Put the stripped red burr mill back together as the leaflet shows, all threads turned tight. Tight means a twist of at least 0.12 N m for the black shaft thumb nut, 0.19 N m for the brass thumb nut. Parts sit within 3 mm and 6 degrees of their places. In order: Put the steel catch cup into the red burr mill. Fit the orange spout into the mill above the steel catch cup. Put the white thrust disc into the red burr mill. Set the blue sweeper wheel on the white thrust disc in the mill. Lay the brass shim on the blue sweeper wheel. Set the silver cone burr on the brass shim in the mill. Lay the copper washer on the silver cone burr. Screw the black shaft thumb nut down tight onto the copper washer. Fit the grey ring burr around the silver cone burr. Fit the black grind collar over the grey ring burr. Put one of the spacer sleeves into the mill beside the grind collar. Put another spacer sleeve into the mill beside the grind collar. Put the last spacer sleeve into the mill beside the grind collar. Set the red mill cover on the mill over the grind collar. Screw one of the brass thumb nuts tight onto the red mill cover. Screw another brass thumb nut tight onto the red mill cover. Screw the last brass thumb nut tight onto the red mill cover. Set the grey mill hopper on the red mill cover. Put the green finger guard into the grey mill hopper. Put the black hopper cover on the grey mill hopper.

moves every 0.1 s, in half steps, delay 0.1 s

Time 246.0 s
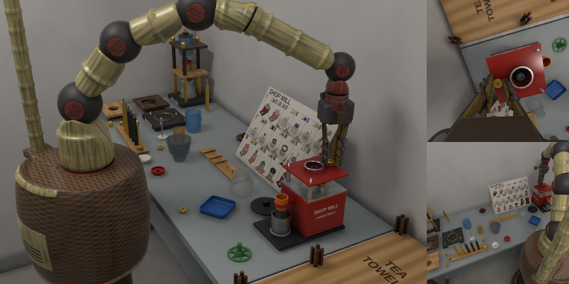C526 R585673579500600500401500486023e488564585

R498496504500606500500
R498496504500606500500
R498496504499606498500
R499496503499606498510
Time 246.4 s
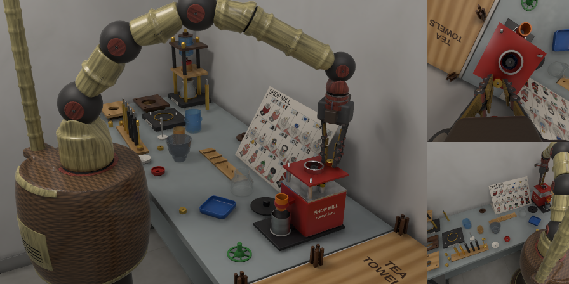C526 R585673580499600500419500559023e488564585

R499496503502606499507
R499496503502592499500
R498496501500520500500
R498496501500442500500
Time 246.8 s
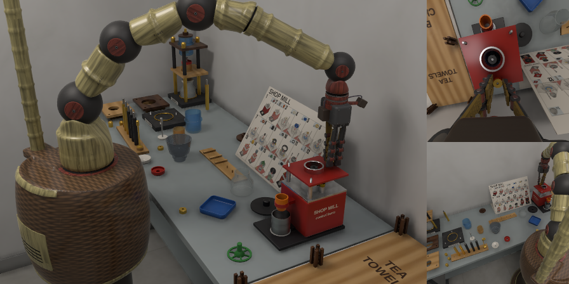C526 R585673580500600500474500597024e488564585

R497496499502402499500
R496494498502394499500
R494494499500394500500
R494496499500394500500
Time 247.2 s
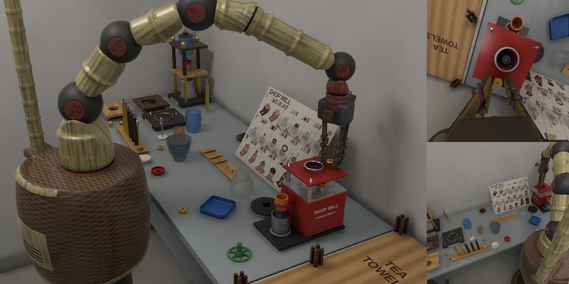C526 R586673580500600500418500558030e488564585

R497496499500394500500
R497496499502394499500
R497496499502394499500
R496496498500394500500
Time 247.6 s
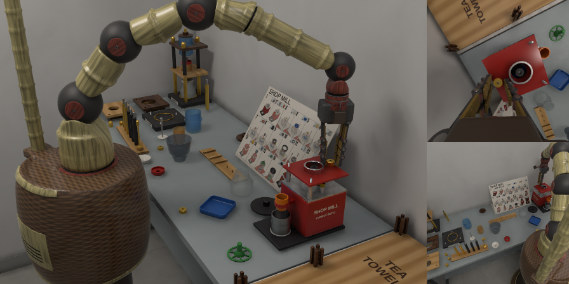C526 R586673580500600500400500494030e488564585

R497496499500394500500
R497496499500394500500
R497496499500394500500
R497496499500394500500
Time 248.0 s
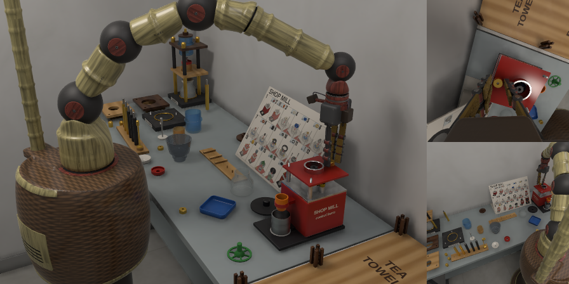C526 R586673580500600500433500425030e488564585

R497496499500394500500
R497496499500394500500
R498496501502394499500
R498496501502394499488
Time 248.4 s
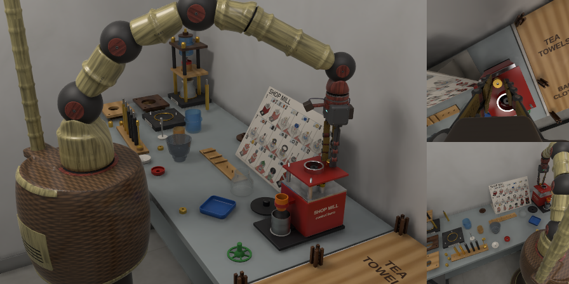C526 R586673580500600500514500401030e488564585

R497496499499394498500
R496496501499402498500
R496496501500438500500
R496496501500476500500
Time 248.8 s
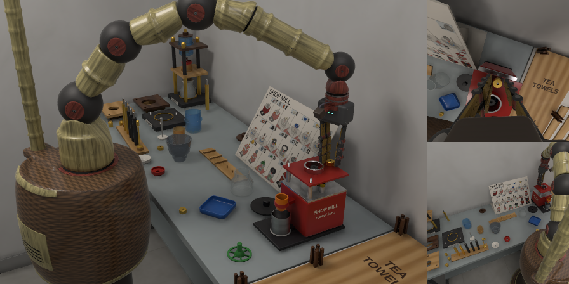C526 R586673580500600500576499435030e488564585

R497496499
hold
hold
R497496499500500500492
